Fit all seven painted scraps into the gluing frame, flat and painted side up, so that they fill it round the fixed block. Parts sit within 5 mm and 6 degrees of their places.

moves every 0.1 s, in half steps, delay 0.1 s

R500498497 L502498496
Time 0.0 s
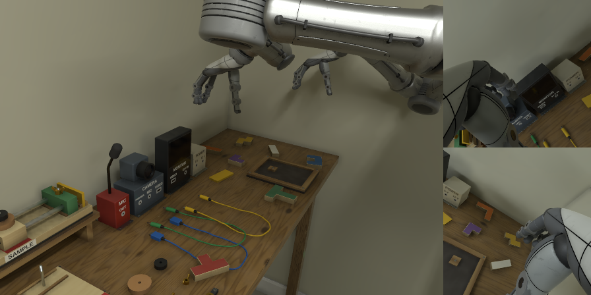C524 R583579567500600500418500557104t509490633i525612635m507613635r489613631e678576554 L503575494500600500582500443104t509510633i525388635m506387635r489387631e507509392

B503503502
L500498497 B510510506
B520519512
B529528518
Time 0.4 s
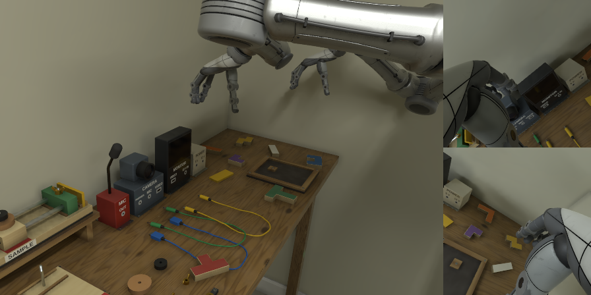C524 R576578565499600500417500555104t509490633i525612635m507613635r489613631e669576554 L498574491499600500583500445104t509510633i525388635m506387635r489387631e502509388

B536535523
B541541526
R501496494 B544543527
B544543527
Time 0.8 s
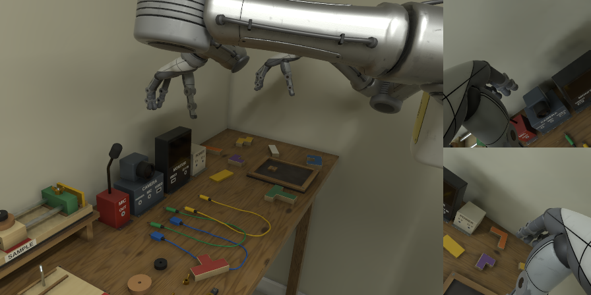C524 R539579554500600500413501549104t509490633i525612635m507613635r489613631e635576550 L466576474500600500587499451104t509510633i525388635m506387635r489387631e481509372

B540540526
B535535523
B529529519
B521520513
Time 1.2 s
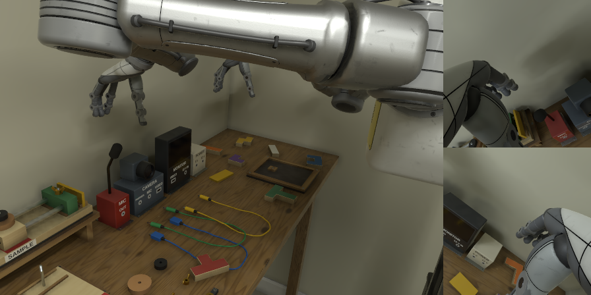C524 R508578541501600500410501543104t509490633i525612635m507613635r489613631e605576544 L441575456500600500590500457104t509510633i525388635m506387635r489387631e462509356

B511510507
hold
hold
hold
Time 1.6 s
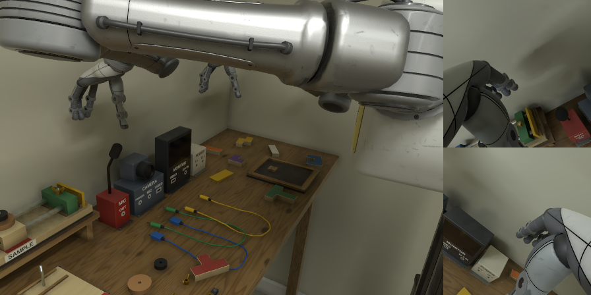C524 R504578539500600500409500542104t509490633i525612635m507613635r489613631e600576543 L438575453500600500591500458104t509510633i525388635m506387635r489387631e459509353

hold
hold
hold
hold
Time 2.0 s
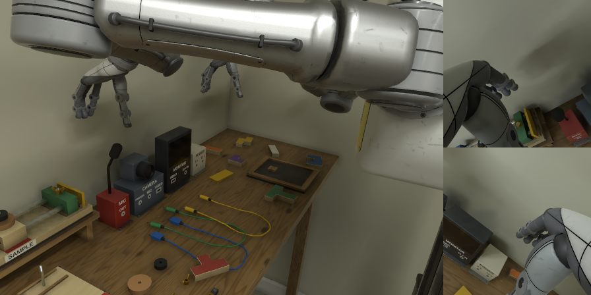C524 R503579539500600500409500541104t509490633i525612635m507613635r489613631e599576543 L437575453500600500591500459104t509510633i525388635m506387635r489387631e460509353

hold
hold
hold
hold
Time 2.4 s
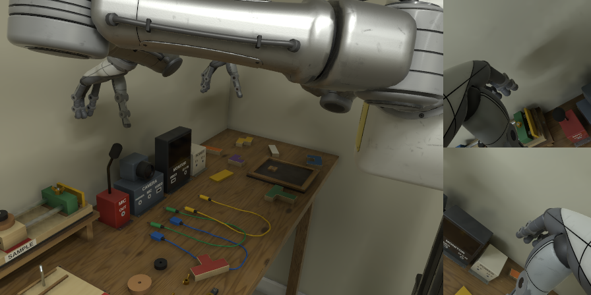C524 R504578539500600500409500542104t509490633i525612635m507613635r489613631e600576543 L438575454500600500591500458104t509510633i525388635m506387635r489387631e459509353

Rr499489501
Rr499455493
Ri501500500r500436468
Rr501445443
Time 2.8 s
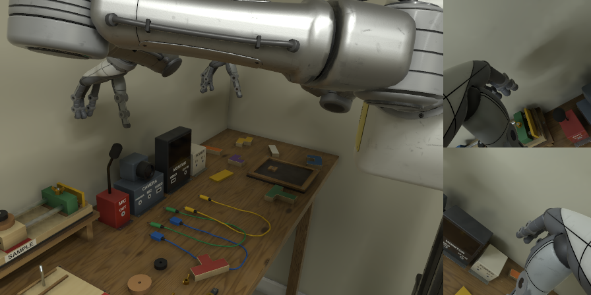C524 R503579539500600500409500542104t509490633i525612635m507613635r487569624e600576543 L437575454500600500591500458104t509510633i525388635m506387635r489387631e459509353

Rr502474449
hold
hold
R502500499t500502501i500499500r500500497
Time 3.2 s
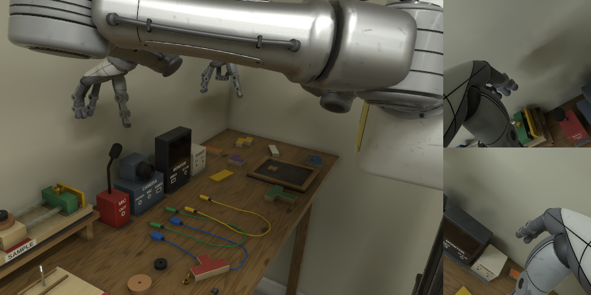C524 R504578539500600500409500542104t509490633i526612635m507613635r489543573e600576543 L437575454500600500591500459104t509510633i525388635m506387635r489387631e459509353

R510508506500498500500t501506501i500496501m500496500
R521518516500496500500t501509501i500493501m500493500
R532532527500492500500t502510500i500490500m500490500
R544544539500490500500t501507500i500489500m500489500
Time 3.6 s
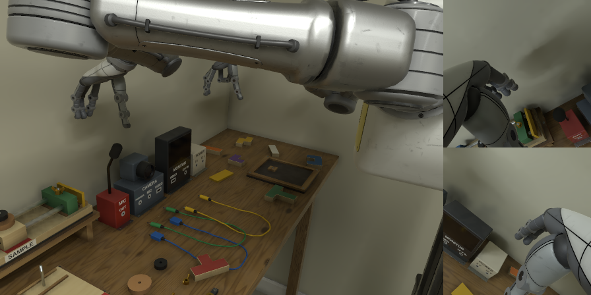C524 R507583543500600500408500538091t510498635i526604636m506606635r489543571e607577543 L437575454500600500591500458104t509510633i525388635m506387635r489387631e459509353

R552556548500488500500i500491499m500489500
R558562554501486502500t500502499i500491500m500489500
R561566557501486502500t501506500i500490500m500489500
R561564557500486500500t501509500i500495500m500495500
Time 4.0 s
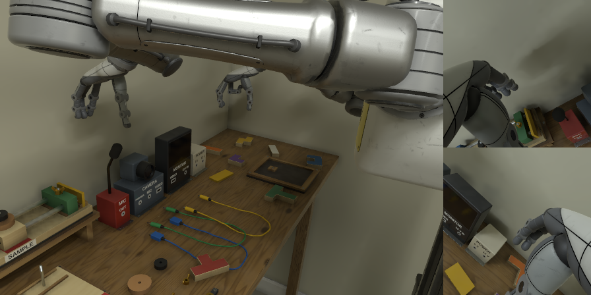C524 R519596555500600500404500529072t511504634i526592636m506592635r489543571e625578540 L438575454500600500591500458104t509510633i525388635m506387635r489387631e459509353

R561564557502486499500t502510500i500496500m500495500
R560566558502486499500t500499500i500499500m500499500
R560566558500486500500t500506500i500493500m500493499r500500499
R560564555500486500500t500500499i500499500m500499500r501500500e537496488
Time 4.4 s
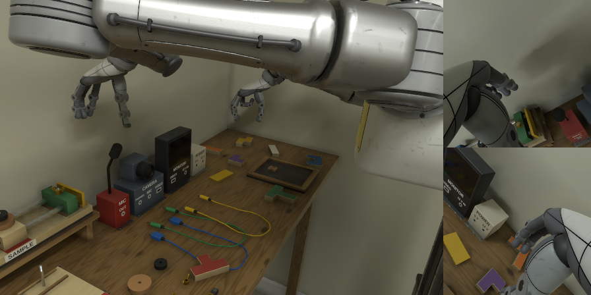C524 R532611568500600499402500518062t512510634i526588636m506588635r489543571e638576537 L437575454500600500591500458104t509510633i525388635m506387635r489387631e459509353

R560564555502486499500t501503500i500499500m500499500r501500500e529498490
R560564555502486499500t500502500i500501500m500501500r500500501
R561564557501486502500
R560564558501484502500
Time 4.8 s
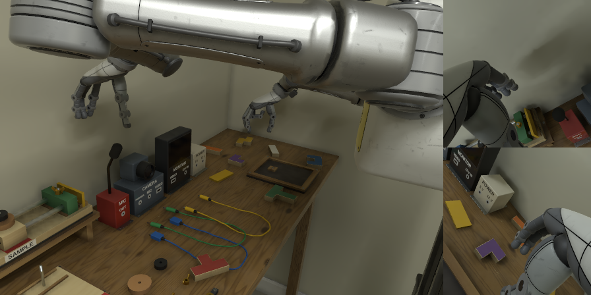C524 R545626581500600499400500507056t513514634i526586636m506586635r489543572e645575535 L438575454500600500591500458104t509510633i525388635m506387635r489387631e459509353

R560564558502484499500t500501500m500501500
R558562554502486499500
R552556548502488499500
R544546539502490499500
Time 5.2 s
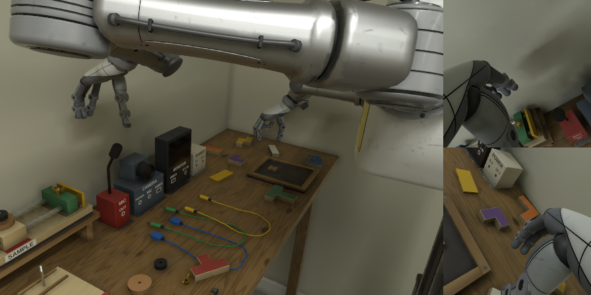C524 R557640593500600499400500496056t513514634i526586636m506587635r489543572e643574536 L438575454500600500591500458104t509510633i525388635m506387635r489387631e460509353

R532532527502492499500
R522520517
R511508507500498500500
hold
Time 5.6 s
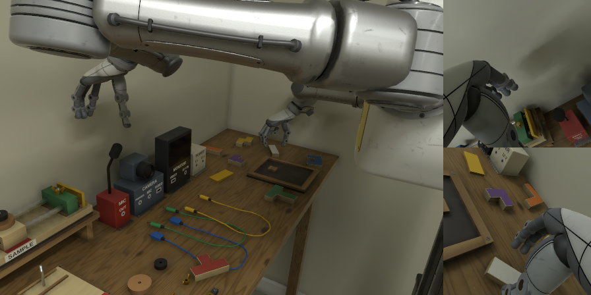C524 R562645598500600499400500492056t513514634i526586636m506587635r489543572e641575537 L437575454500600500591500458104t509510633i525388635m506387635r489387631e459509353

hold
R501496497502500499500
hold
R503502498t501503500i500496500m500497501
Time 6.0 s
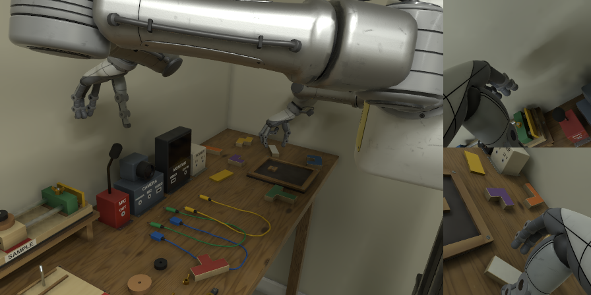C524 R562645598500600500400500492056t513514634i526586636m506587635r489543572e641575537 L437575454500600500591500459104t509510633i525388635m506387635r489387631e459509353

R504510500t501505500i500495500m500496501
R504518500500498500500i500495500m500495500
R502524499t501505500i500495500m500494500
R501522497t501504500i500494500m500494500
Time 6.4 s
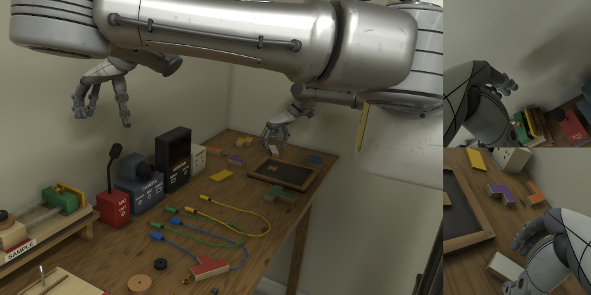C524 R562649599500600500400500491046t513519634i526581636m506582635r489543572e639576537 L438575454500600500591500458104t509510633i525388635m506387635r489387631e459509353

R501514497t501504500i500494500m500495500
R501504497t501504500i500494500m500494500
R502500496t501504500i500494500m500494500
Rt501504500i500494500m500495500
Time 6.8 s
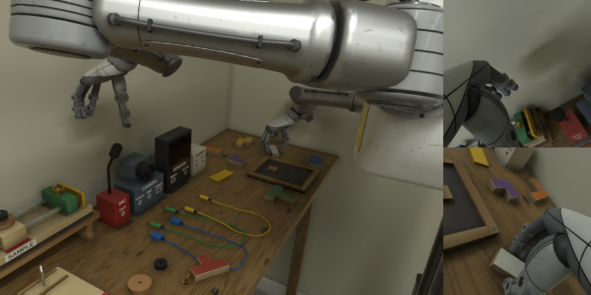C524 R562652599500600500400500491033t514524634i526573636m506574636r489543572e638577537 L437575454500600500591500458104t509510633i525388635m506387635r489387631e459509353

Rt501504500i500494500m500494500
Rt501504500i500494500m500494500
Rt500500499i500499500m500494500
Rt500504499i499497499m500498499r500500499
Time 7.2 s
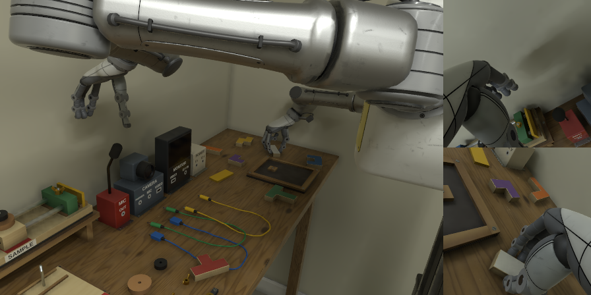C524 R562652598500600500400500491027t514526634i526568636m506569636r489543572e638577537 L437575454500600500591500459104t509510633i525388635m506387635r489387631e459509353

Rt501513497i499494498m500496497r500500497
Rt502521495i499491497m500494496
Rt502522494i499490496m500492496r500500497
Rt502521495i498489497m500491497r500500497
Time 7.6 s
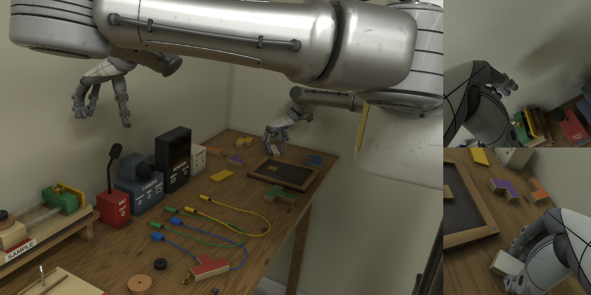C524 R562652598500600500400500491024t515528634i526568635m507569635r489543569e638577537 L438575454500600500591500458104t509510633i525388635m506387635r489387631e459509353

Rt502520495r500500497
Rt502520495r500500497
Rt501519495r500501497
R501496497t501520495r500501497
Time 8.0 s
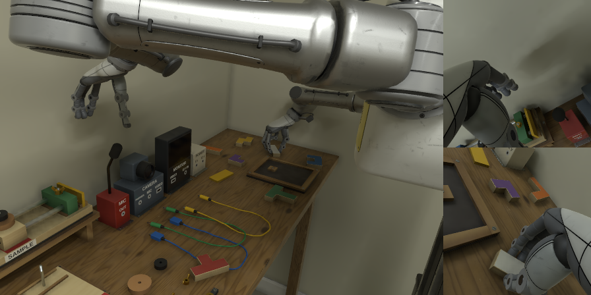C524 R562652598500600500400500491024t515528634i525568636m507569635r489544565e638577537 L437575454500600500591500458104t509510633i525388635m506387635r489387631e459509353

R500494496t501520495r500501497
R501494495t501520494r500501497
Rt501520494
Rt501520494r500501498
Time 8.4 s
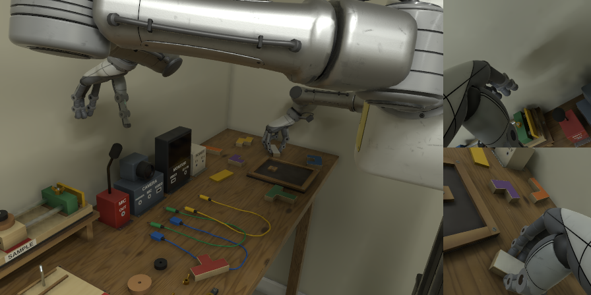C524 R562651598500600500400500491024t515528634i525568636m507569635r489545561e638577536 L438575454500600500591500458104t509510633i525388635m506387635r489387631e459509353

Rt501519495r500502499
R501496497t501519495
R501488497t501519495
R501478497t501520495
R500464496500502500500t501520494
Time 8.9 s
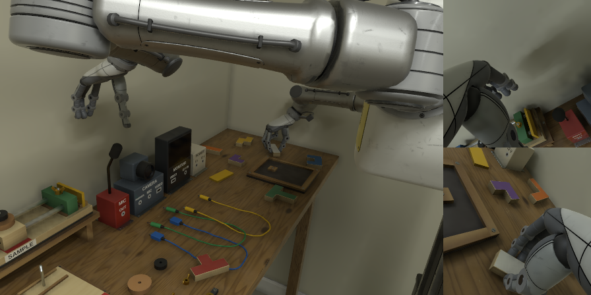C524 R562649598500600500400500491024t515528634i525568636m507569635r489547560e639576537 L437575454500600500591500458104t509510633i525388635m506387635r489387631e459509353

R498452489500504500500t501520494
R489456462500514500500t501520494
R477468430500528500500t501520494i499489496
R468484410500536500500t501519495e542532452
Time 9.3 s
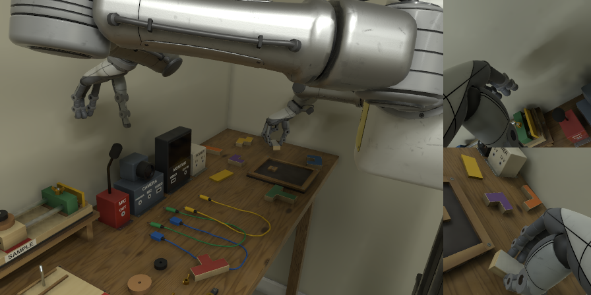C524 R560641591501600500400501503022t515529634i526568636m507567635r489547560e647575534 L438575454500600500591500458104t509510633i525388635m506387635r489387631e460509353

R465492405501538502500t501519495i498488496e525552441
R465498405501538502500t501517495m499489495e510566434
R466500406498538501500t500517495i499491497
R469508416498534501500t500516495
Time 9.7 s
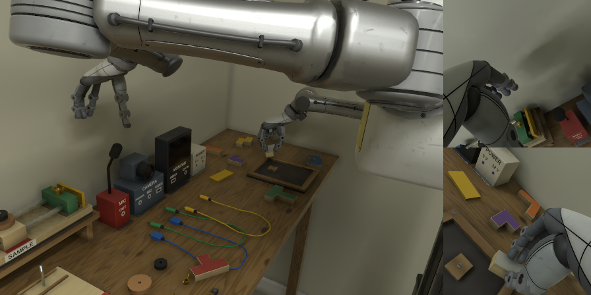C524 R552640571501600500405501531019t516532633i525565635m507568636r489547560e651587520 L437575453500600500591500459104t509510633i525388635m506387635r489387631e459509353

R473514430501530502500t500516495
R481516448501522502500t500517495
R488516463500514500500t500516495m499488495
R493512481t500516495
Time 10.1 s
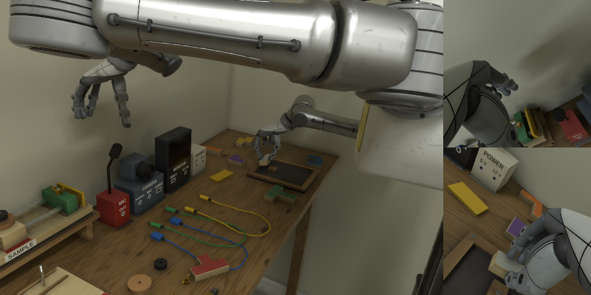C524 R548644560500600500412500547019t516532633i526565635m507568636r489547560e648598508 L437575454500600500591500459104t509510633i525388635m506387635r489387631e459509354

R499508494t500516495
R501504497t499515496i497486495m500499500
R501502497500500500500t499515496m500501501
Rt499515496
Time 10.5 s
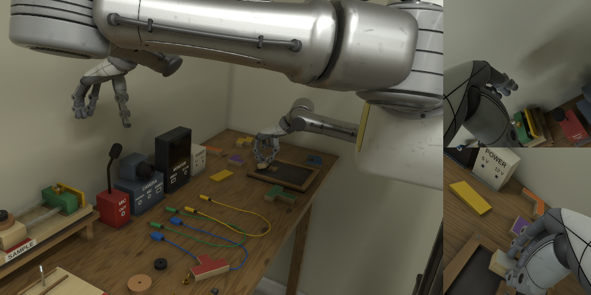C524 R547645559500600500412500548012t516534633i526566636m506558631r489547560e647599507 L438575454500600500591500458104t509510633i525388635m506387635r489387631e459509354

Rt499515496
R502498499501500502500t499515496i498485495
R508500493517508518500t499515495
R513500487536516537500t498514495
